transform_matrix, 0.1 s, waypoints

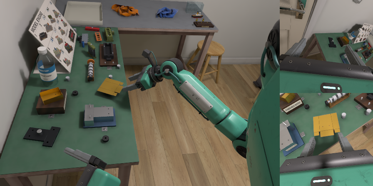R 459 -495 800, 77 -6 -64, -8 -100 0, 63. L 470 28 984, 86 -31 -40, -17 -92 35, 110. Base. Camera 318 155 1379, 10 -72 -69, -97 -23 10
right matrix: 0.635 -0.075 0.768 0.459 -0.046 -0.997 -0.059 -0.495 0.771 0.002 -0.637 0.800; gripper: 0.063
left matrix: 0.477 -0.171 0.862 0.470 0.233 -0.921 -0.312 0.028 0.848 0.350 -0.399 0.984; gripper: 0.110
base: 0.000 0.000 0.000

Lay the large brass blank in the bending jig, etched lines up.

right matrix: 0.637 -0.074 0.768 0.456 -0.044 -0.997 -0.059 -0.495 0.770 0.004 -0.638 0.794
left matrix: 0.476 -0.172 0.863 0.470 0.234 -0.921 -0.312 0.027 0.848 0.350 -0.398 0.985
